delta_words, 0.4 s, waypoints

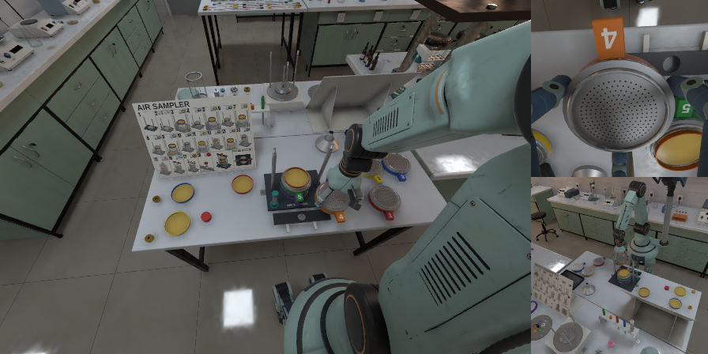R 222 551 299, 1 100 1, -89 0 45, 105, tips 0 -61 147, 52 30 147, -52 29 147. Base. Head -12 56. Camera 679, 0 83 56, 100 0 0

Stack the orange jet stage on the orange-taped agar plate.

R left 71 up 37 away 37 cw 2 close 15t500523499i467482495m533482495
